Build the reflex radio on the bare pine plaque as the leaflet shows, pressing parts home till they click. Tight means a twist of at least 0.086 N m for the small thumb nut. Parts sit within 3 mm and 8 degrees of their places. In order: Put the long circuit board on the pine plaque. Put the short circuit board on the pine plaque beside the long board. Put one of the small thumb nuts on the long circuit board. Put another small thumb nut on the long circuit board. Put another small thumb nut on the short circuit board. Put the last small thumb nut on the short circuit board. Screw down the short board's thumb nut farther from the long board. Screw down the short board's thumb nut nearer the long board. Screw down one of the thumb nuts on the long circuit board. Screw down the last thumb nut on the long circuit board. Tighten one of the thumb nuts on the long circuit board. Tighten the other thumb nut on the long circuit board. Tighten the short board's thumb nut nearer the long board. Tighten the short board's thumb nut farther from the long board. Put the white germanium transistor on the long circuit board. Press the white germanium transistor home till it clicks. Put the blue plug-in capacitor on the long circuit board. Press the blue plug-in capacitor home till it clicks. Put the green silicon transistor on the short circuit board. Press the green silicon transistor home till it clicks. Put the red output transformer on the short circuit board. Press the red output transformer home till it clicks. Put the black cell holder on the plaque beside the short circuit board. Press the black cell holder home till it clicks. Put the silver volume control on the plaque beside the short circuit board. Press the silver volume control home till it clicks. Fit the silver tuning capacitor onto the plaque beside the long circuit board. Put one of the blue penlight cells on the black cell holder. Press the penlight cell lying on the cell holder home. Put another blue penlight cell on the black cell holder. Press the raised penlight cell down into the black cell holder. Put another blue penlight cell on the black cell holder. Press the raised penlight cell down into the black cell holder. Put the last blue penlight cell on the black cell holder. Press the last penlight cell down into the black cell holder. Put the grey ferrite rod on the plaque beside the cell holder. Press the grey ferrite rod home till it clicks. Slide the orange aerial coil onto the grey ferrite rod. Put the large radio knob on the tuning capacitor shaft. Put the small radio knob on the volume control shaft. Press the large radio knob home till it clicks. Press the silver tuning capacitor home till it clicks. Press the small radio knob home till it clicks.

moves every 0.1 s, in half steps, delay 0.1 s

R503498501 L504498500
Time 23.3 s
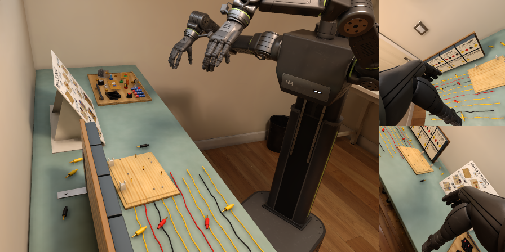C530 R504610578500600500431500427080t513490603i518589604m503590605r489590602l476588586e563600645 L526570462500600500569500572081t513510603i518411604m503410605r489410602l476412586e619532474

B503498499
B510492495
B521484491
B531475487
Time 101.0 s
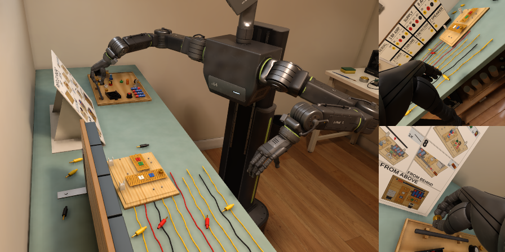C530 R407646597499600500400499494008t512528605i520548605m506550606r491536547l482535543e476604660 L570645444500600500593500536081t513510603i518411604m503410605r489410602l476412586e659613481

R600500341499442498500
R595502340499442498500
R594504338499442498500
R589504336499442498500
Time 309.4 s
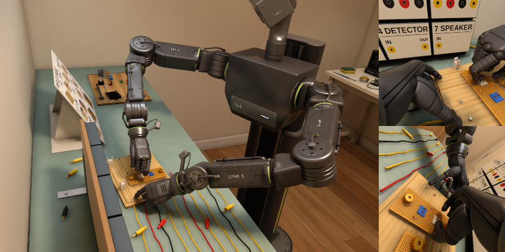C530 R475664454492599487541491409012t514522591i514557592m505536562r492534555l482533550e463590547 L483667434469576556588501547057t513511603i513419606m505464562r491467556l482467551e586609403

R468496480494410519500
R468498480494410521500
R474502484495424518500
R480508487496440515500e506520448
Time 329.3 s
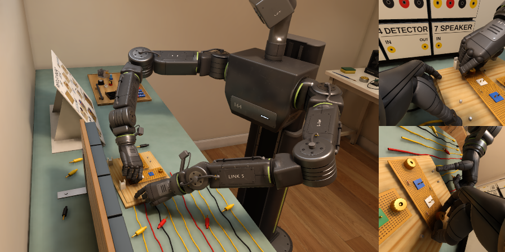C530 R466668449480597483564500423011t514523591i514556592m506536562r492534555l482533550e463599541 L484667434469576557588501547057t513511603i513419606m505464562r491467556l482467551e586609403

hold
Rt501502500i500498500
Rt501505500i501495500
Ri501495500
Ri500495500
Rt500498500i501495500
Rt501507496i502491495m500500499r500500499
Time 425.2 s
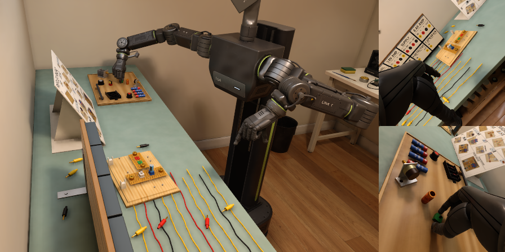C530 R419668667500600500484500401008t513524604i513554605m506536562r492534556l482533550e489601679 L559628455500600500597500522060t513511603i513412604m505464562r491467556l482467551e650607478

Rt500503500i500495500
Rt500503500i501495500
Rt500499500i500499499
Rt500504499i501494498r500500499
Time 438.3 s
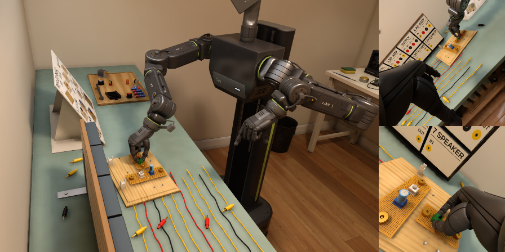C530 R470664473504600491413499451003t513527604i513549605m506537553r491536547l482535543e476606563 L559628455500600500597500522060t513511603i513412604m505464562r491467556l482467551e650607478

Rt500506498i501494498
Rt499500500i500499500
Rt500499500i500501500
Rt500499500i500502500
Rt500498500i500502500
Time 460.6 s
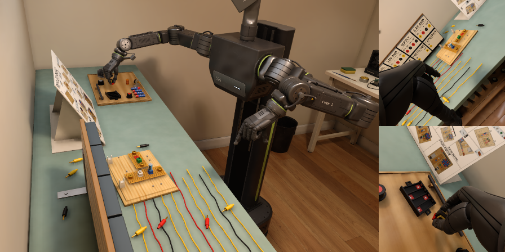C530 R415658631500600500436500423002t514529604i514551605m505538552r492535547l482535543e494603681 L559628455500600500597500523060t513511603i513412604m505464562r491467556l482467551e651606478

R565496328498514501500
R565496328496512502500
R563496329496512502500
R563498329496514502500
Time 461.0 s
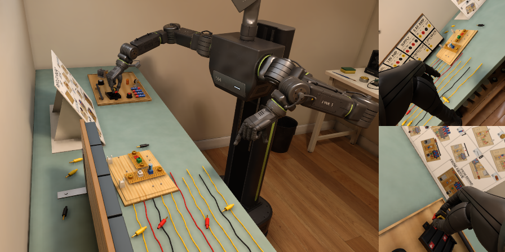C530 R424658604499600501430500428002t514529604i514551605m505538552r492535547l482535543e488600678 L559628455500600500597500523060t513511603i513412604m505464562r491467556l482467551e651606478

R563498329496514502500
R563498329496514502500
R563496329496514502500e400484373 Le500502500
R563496329498514501500e403484354
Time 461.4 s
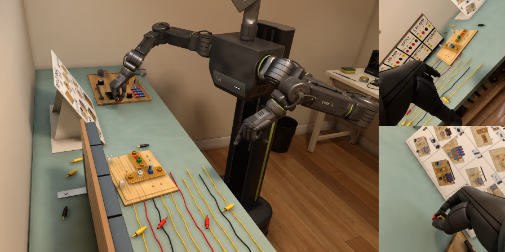C530 R434658577498600500425499433002t514529604i514551605m505538552r492535547l482535543e474598666 L559628455500600500597500523060t513511603i513412604m505464562r491467556l482467551e651606478

R561496330498516501500e413482336
R562496331498514501500
R562496331498514501500
R564496330498514501500e462500309
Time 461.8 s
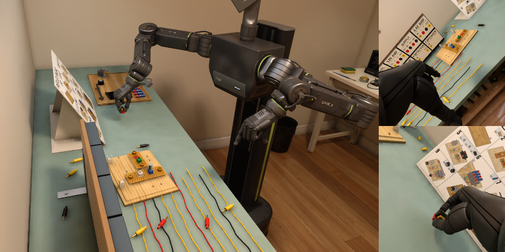C530 R443658550498600500420499440002t514529604i514551605m505538552r492535547l482535543e460596641 L559628455500600500597500523060t513511603i513412604m505464562r491467556l482467551e651607478

R563496329496514502500e480502309
R566498330496514502500e501486299
R566498330498514501500e524464299
R564498330499514503500e547452296
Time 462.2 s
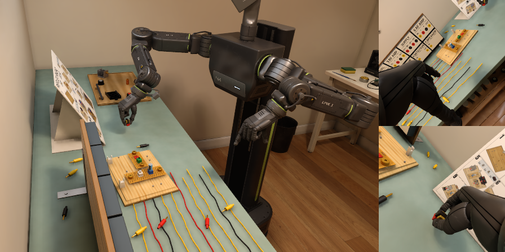C530 R453658523498600500416498446002t514529604i514551605m505538552r492535547l482535543e455595611 L559628455500600500597500523060t513511603i513412604m505464562r491467556l482467551e651607478

R562496331499514503500e566464307
R559494335497514504500e578490323
R556500343497512504500e589510340
R547512370496510502500
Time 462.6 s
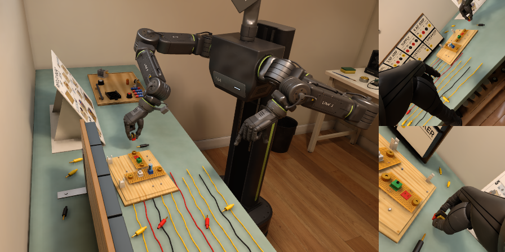C530 R464658493497600500412497453002t514529604i514551605m505538552r492535547l482535543e467590574 L559628455500600500597500523060t513511603i513412604m505464562r491467556l482467551e651607478

R536524402498508501500
R523522442
hold
hold
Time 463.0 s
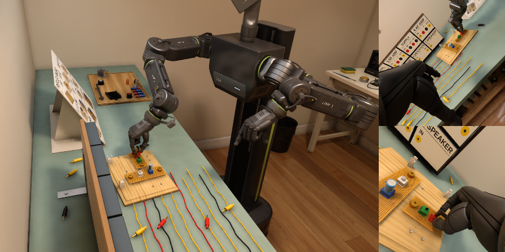C530 R469661480496600500410497457002t514529604i514551605m505538552r492535547l482535543e476595562 L559628455500600500597500522060t513511603i513412604m505464562r491467556l482467551e651607478

hold
R499500503
hold
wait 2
R498498505
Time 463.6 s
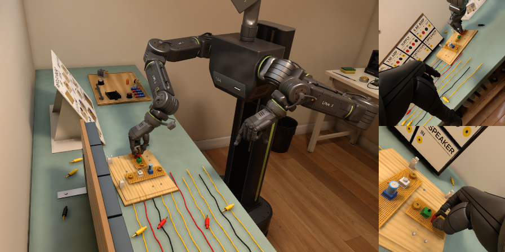C530 R469661480496600500410497457002t514529604i514551605m505538552r492535547l482535543e476595562 L559628455500600500597500522060t513511603i513412604m505464562r491467556l482467551e651607478

R496498506
hold
hold
hold
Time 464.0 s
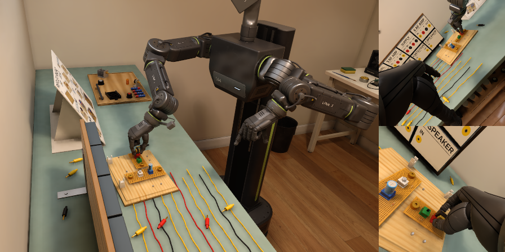C530 R468661480496600500410497457002t514529604i514551605m505538552r492535547l482535543e476595562 L559628455500600500597500522060t513511603i513412604m505464562r491467556l482467551e651607478

hold
R498496505498498496500
R495492507499498494500
R493496508499498494500
R494502505
R497506504
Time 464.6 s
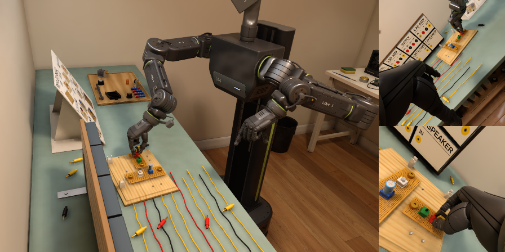C530 R468661481499600500410499456002t514529604i514551605m505538552r492535547l482535543e475595563 L559628455500600500597500522060t513511603i513412604m505464562r491467556l482467551e651607478

hold
hold
hold
hold
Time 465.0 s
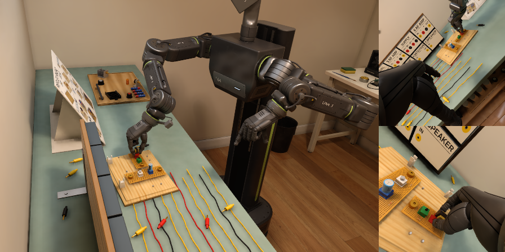C530 R467662481499600500410499456002t514529604i514551605m505538552r492535547l482535543e475595564 L559628455500600500597500522060t513511603i513412604m505464562r491467556l482467551e651607478

hold
R502492499
R503490496499500498500
R503494496
R502502499
hold
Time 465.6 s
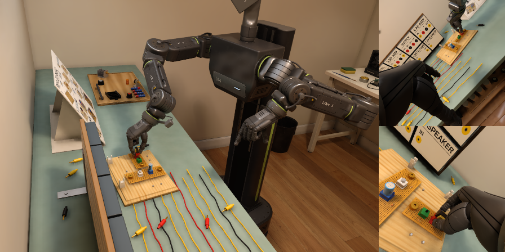C530 R468661480500600499410500456002t514529604i514551605m505538552r492535547l482535543e475595563 L559628455500600500597500522060t513511603i513412604m505464562r491467556l482467551e651607478

R499504503
hold
hold
hold
hold
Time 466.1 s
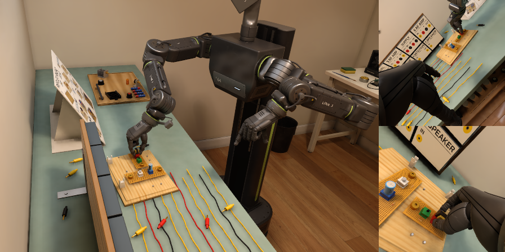C530 R467662480500600499410500456002t514529604i514551605m505538552r492535547l482535543e475596563 L559628455500600500597500522060t513511603i513412604m505464562r491467556l482467551e651607478

R499500503499502503500
R499502503500504504500
R501506502
R501506502
R501508502
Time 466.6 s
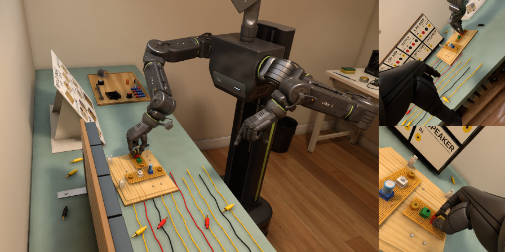C530 R467662480498600499410498457002t514529604i514551605m505538552r492535547l482535543e476596563 L559628455500600500597500522060t513511603i513412604m505464562r491467556l482467551e651607478

R501508502
hold
hold
hold
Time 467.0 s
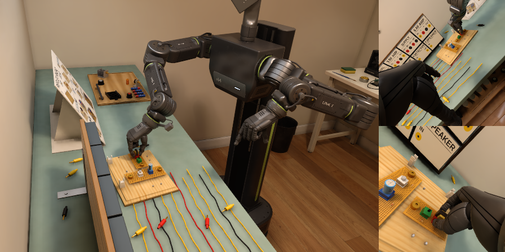C530 R467663480498600499410498457002t514529604i514551605m505538552r492535547l482535543e476597562 L559628455500600500597500522060t513511603i513412604m505464562r491467556l482467551e651607478

hold
R500498504
R500492504499498498500
R497486508495488489500
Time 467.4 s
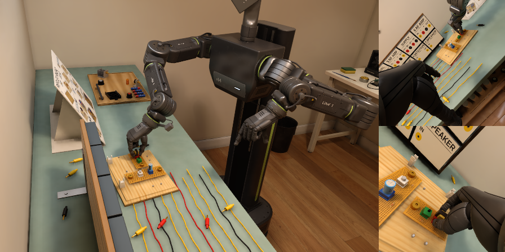C530 R467663480498600499410498457002t514529604i514551605m505538552r492535547l482535543e476597562 L559628455500600500597500522060t513511603i513412604m505464562r491467556l482467551e651607478

R496484511489478483500
R495488512489480483500
R498498510
R500504504497494495500
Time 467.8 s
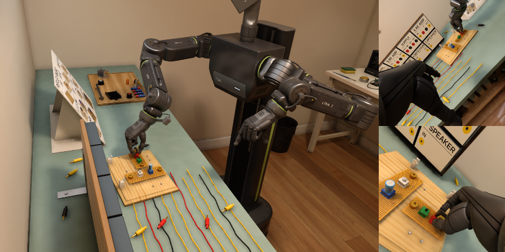C530 R467661481506600495414503449002t514529604i514551605m505538552r492535547l482535543e472596567 L559628455500600500597500522060t513511603i513412604m505464562r491467556l482467551e650607478

R501504502
hold
hold
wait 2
R500502504496498497500
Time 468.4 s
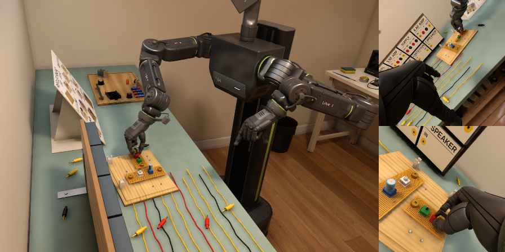C530 R467662481507600495415504448002t514529604i514551605m505538552r492535547l482535543e471597568 L559628455500600500597500522060t513511603i513412604m505464562r491467556l482467551e651607478

R500504504496498495500
R500506504e495502504
R500508504
R499508503
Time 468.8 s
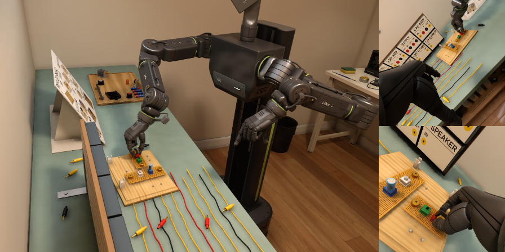C530 R467663481509599493415504447002t514529604i514551605m505538552r492535547l482535543e470597569 L559628455500600500597500522060t513511603i513412604m505464562r491467556l482467551e651607478

R501508502
R501506502
hold
hold
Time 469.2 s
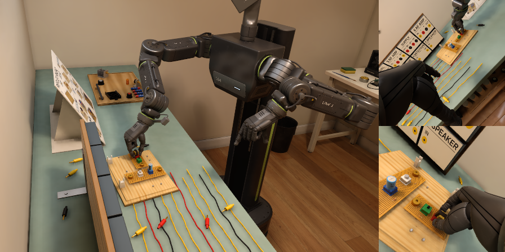C530 R467664481509599493415504447002t514529604i514551605m505538552r492535547l482535543e470598569 L559628455500600500597500522060t513511603i513412604m505464562r491467556l482467551e651607478

hold
Rt500511497i501488496r500501500
Rt500503499i500496499r500501500
Rt500499500i500501500r500499500
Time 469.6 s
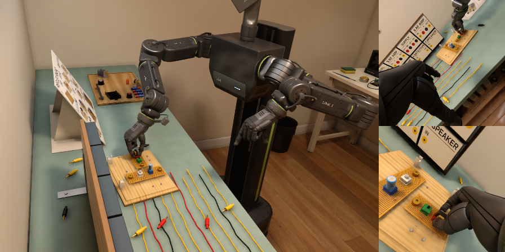C530 R467664481509599493415504447003t514529605i513551605m505538552r492536547l482535543e470598569 L559628455500600500597500523060t513511603i513412604m505464562r491467556l482467551e651607478

Rt500499500i500502500r500499500
Rt500499500i500502500
Rt500498500i500502500
Rt500498500i500502500
hold
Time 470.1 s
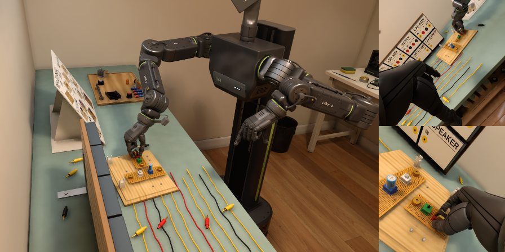C530 R467665481509599493415504447007t513526605i513554606m505538552r492535547l482535543e470598569 L559628455500600500597500522060t513511603i513412604m505464562r491467556l482467551e651607478

Rt500498500m500499504r500499503l500499501
Rm500498506l500498504
R499496503t499499500m500499507r499501505l500499503
R499484503i499500500m500500505r500500505
R500472504m500500504l500500501
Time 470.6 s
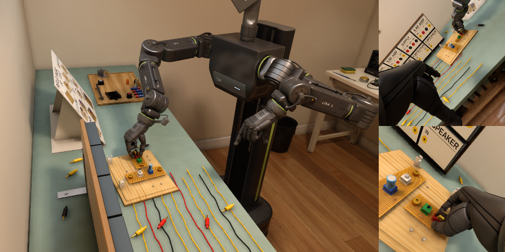C530 R467664481509599493415504447008t513524605i513555606m505536558r492534551l482533546e470598569 L559628455500600500597500522060t513511603i513412604m505464562r491467556l482467551e651607478

R502462504m500500502l500500501
R502460504500496500500m500500502r500500502
R501468502499482503500l501499503
R501478502497464504500e488484517
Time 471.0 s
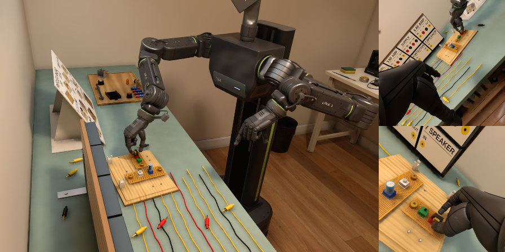C530 R467660481509599493416504447009t513524605i512555606m506536561r492534555l481533547e470596570 L559628455500600500597500522060t513511603i513412604m505464562r491467556l482467551e651607478

R501488502496442506500
R501494502497426508500
R501496502498416510500
R499498503496412511500
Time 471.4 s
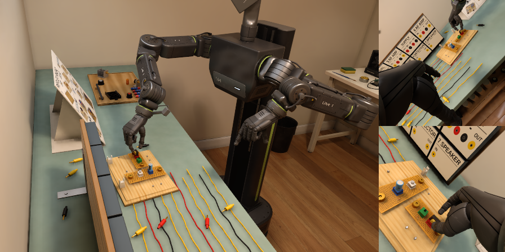C530 R467657481508600495432502427009t513524605i512555606m506536562r492534556l482532550e467594573 L559628455500600500597500522060t513511603i513412604m505464562r491467556l482467551e651607478

R499498503495410509500
R501498502497408508500
R499498503497408508500
R501498502497408508500
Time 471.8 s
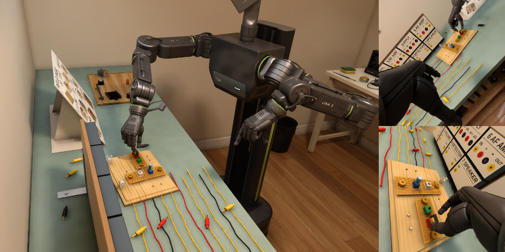C530 R467657481505600497474499404009t513524605i512555606m506536562r492534556l482532550e465597578 L559628455500600500597500522060t513511603i513412604m505464562r491467556l482467551e651607478

R501498502499410507500
R501498502499414507500
R501498502500426504500
R502498504499442503500
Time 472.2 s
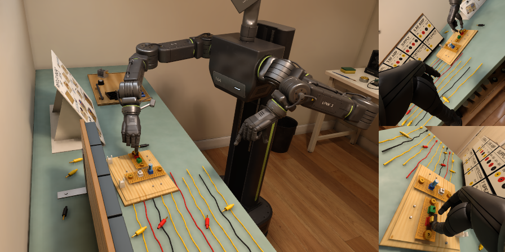C530 R467657481502600499521499402009t513524605i512555606m506536562r492534556l482532550e465604577 L559628455500600500597500523060t513511603i513412604m505464562r491467556l482467551e651607478

R504498503499462503500
hold
hold
hold
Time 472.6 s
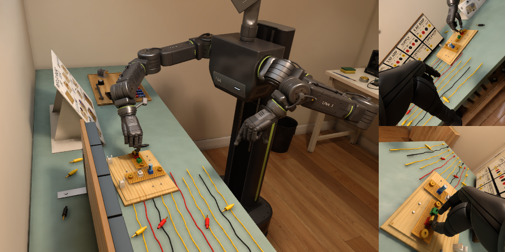C530 R467657481501600499546499411009t513524605i512555606m506536562r492534556l482532550e468607573 L559628455500600500597500523060t513511603i513412604m505464562r491467556l482467551e651607478

hold
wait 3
Rt500503500i500496500
Rt500505500i501494500
Rt500505500i501494500
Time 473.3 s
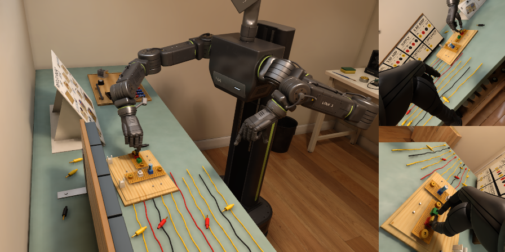C530 R467657481500600499547499412005t513526605i513552606m506536562r492534556l482532550e468607573 L559628455500600500597500522060t513511603i513412604m505464562r491467556l482467551e651607478

Rt500505500i501495500
Rt500507498i501492498
Rt502522491i504477490m500500498r500500498l500501499
R500500504t501505498i501494498m499500500r500500499l500501500
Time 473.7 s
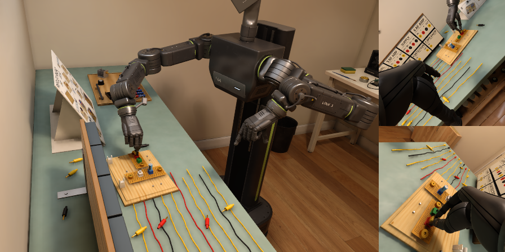C530 R467657481500600499547499411000t513533604i514545605m506536562r492534556l482532550e468607573 L559628455500600500597500522060t513511603i513412604m505464562r491467556l482467551e651607478

R499502503t501506498i501494498m500500497r500500497l500500498
R499506503503500501500t501499500i500501500m500500497l500500498e506496495
R499510503t500497501i499505501m500500501r500500501l500500501e506498490
R499516503e506502490
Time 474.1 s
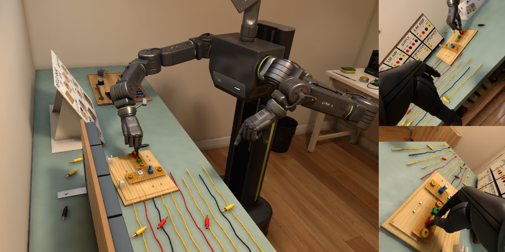C530 R467658481500600500546500411000t513533603i514543604m505536559r492534553l482533548e469607572 L559628455500600500597500522060t513511603i513412604m505464562r491467556l482467551e651607478

R499522503t500498500i500502500
R499528503t501509497i501491497m500501500r500500499l500500499
R499528503t503520491i504480490m500500497r500500497l500500498
R499526503t505532481i507470479
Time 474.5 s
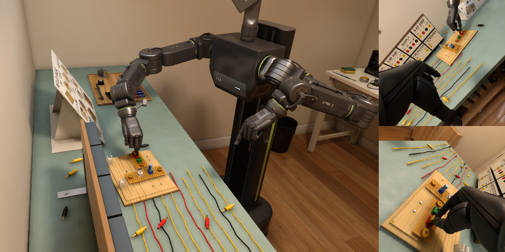C530 R467658481500600500546500411000t513534603i514542604m505537561r492534554l482533549e469607572 L560628455500600500597500522060t513511603i513412604m505464562r491467556l482467551e650607478

R499516503t506535477i508468475m500500497r500500498l501500498
R500502500500500500500t506532480i507472478m500500497r500500498l501501498
R499488498t505528483i506474481r500500498
R499474498t507522489i504480487m500500497r500500498l500500498
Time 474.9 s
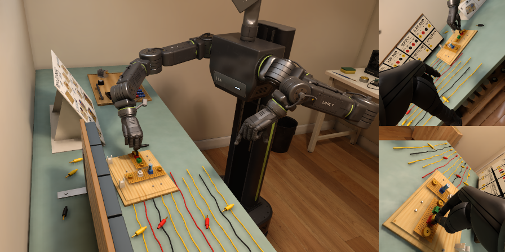C530 R467659481500600501546501411000t509545598i517529597m505537557r492534551l483534547e469607572 L559629455500600500597500522060t513511603i513412604m505464562r491467556l482467551e650607478

R502466504t504484508i496521511m500500505r500500504l500499504
Rm500498504l500499504
Rm500498504
Rm500500502
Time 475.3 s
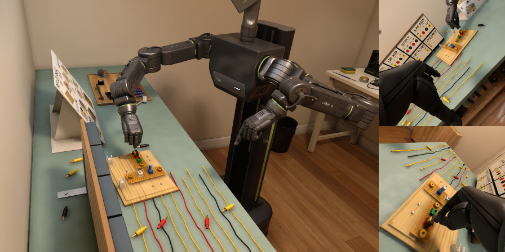C530 R467655481500600500546500411000t508543600i516533600m505536561r492534555l482533550e468605573 L559628455500600500597500523060t513511603i513412604m505464562r491467556l482467551e651607478

Rt504489504
hold
Rt505489504
Rt505489504
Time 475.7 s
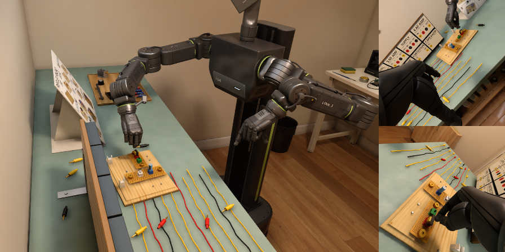C530 R466655481500600500546500411000t507541601i515536601m505536562r492534555l482533550e468605573 L559628455500600500597500522060t513511603i513412604m505464562r491467556l482467551e651607478

Ri499509504
R502498504
Ri500509503
hold
Ri500503501
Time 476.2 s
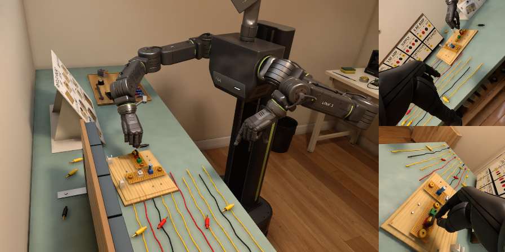C530 R467655481500600500546500411000t511533604i515546605m505536562r492534555l482533550e468605573 L559628455500600500597500522060t513511603i513412604m505464562r491467556l482467551e651607478

hold
Ri499500500
hold
Rt501500500i499499499
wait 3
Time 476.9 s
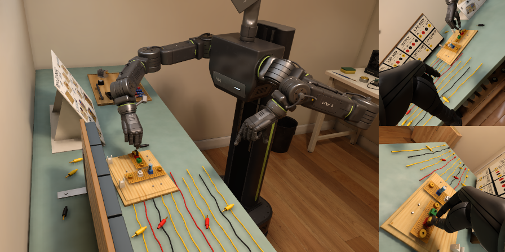C530 R467655481500600500546500411000t513531604i514547605m505537562r492534555l482533550e468605573 L559628455500600500597500522060t513511603i513412604m505464562r491467556l482467551e651607478

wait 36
R494476523499508498500t500494500i499506500
R484458548497514499500t500489500i499512500
R467458592496528497500t500484500i499516500e442468609
R454476629496538497500t500482500i500518500e436468647
R447492655496546495500t500481500i500519500e443474675
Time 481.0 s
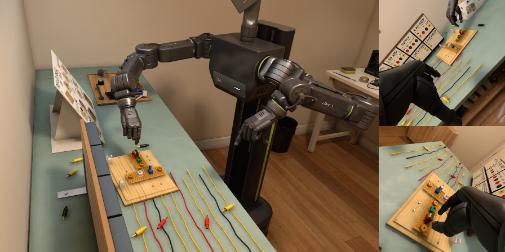C530 R464651486500600499540499409011t513522604i513556605m505537562r492534555l482533550e463603581 L559629455500600500597500522060t513511603i513412604m505464562r491467556l482467551e651607478

R446502667495550494500t500482500i500518500e459480683
R446504671494552492500i500512500e476484683
R444508672494552492500e493486682
R444508672496552491500
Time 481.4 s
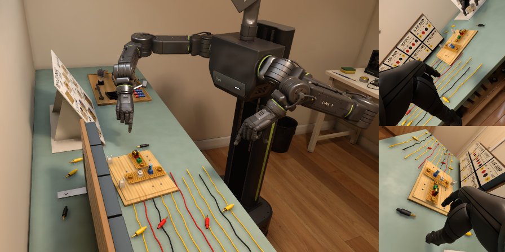C530 R455650510502600496515496401043t512501605i513578605m505537562r492534555l482533550e455599609 L559628455500600500597500522060t513511603i513412604m505464562r491467556l482467551e651607478

R444508672496552493500
R443506670498552492500
R442508671498552492500
R442508671497552490500
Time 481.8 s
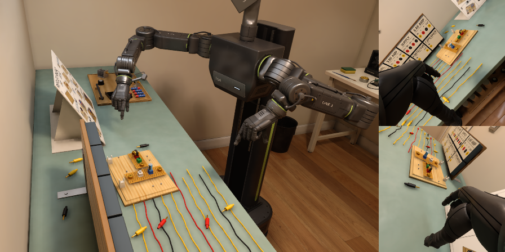C530 R445651540504600492484492402047t513499604i513580605m505537562r492534555l482533550e460598642 L559628455500600500597500522060t513511603i513412604m505464562r491467556l482467551e651607478

R442508671497552490500
R442508671497552490500
R442508671499552489500
R442508671499552489500
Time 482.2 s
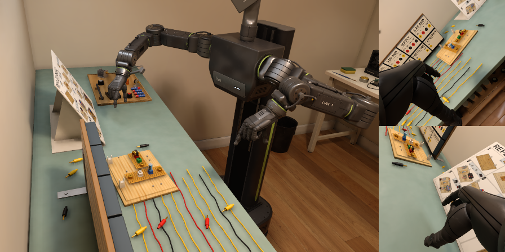C530 R436652566506599488456492410046t513499604i513580605m505537562r492534555l482533550e472599663 L559628455500600500597500522060t513511603i513412604m505464562r491467556l482467551e651607478

R442508671499552489500
R442508671499550489500
R443508669499550489500e577500560
R445508665499550489500e566502548
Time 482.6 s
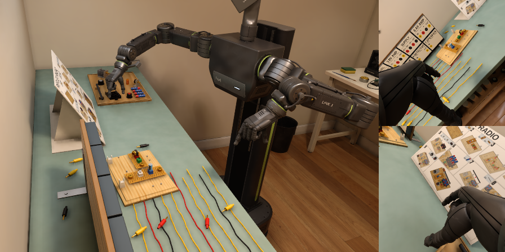C530 R427653589509598485435494424046t513499604i513580605m505537562r492534555l482533550e481599673 L559628455500600500597500522060t513511603i513412604m505464562r491467556l482467551e651607478

R447512655499548489500e556504537
R458524628500538491500e537504522
R470534593502528495500
R483530555
